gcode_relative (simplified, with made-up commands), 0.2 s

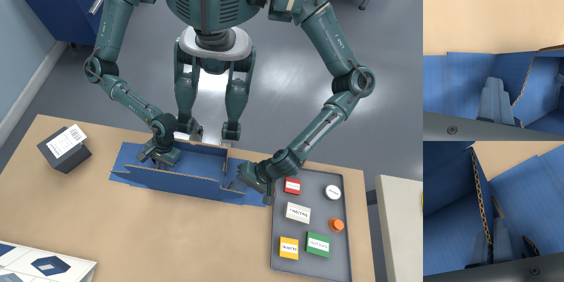R 508 -95 18, 45 -13 -89, -26 -97 1, 3. L 524 167 44, 28 -58 -76, -19 -81 55, 0. Base. Camera 688 119 757, -41 -7 -91, -18 98 1

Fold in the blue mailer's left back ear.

T1 G91 G1 X0.0 Y0.0 Z0.0 A0.0 B0.0 C0.0 S5.0
T2 G91 G1 X-8.0 Y-25.8 Z-1.9 A4.7 B-2.0 C2.3 S0.0
